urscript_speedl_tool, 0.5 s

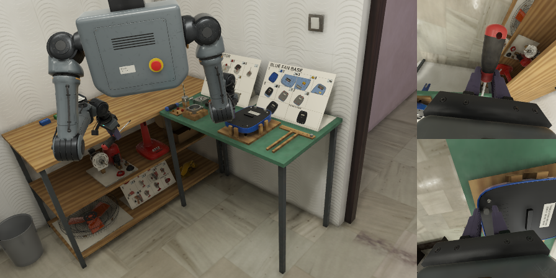R 21 834 1623, 0 100 0, 72 0 69, 27. L -547 790 1462, 5 92 38, -81 -19 56, 27. Base. Camera 933, -6 51 86, 99 11 0

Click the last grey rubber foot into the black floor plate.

speedl(in_tool([-0.073, 0.042, -0.024, 0.01, -0.01, 0.00]), a=5) # right
rq_move(175) # right
speedl(in_tool([0.000, 0.000, 0.000, 0.00, 0.00, 0.00]), a=5) # left
rq_move(255) # left
set_base([0.000, 0.000, 0.000])
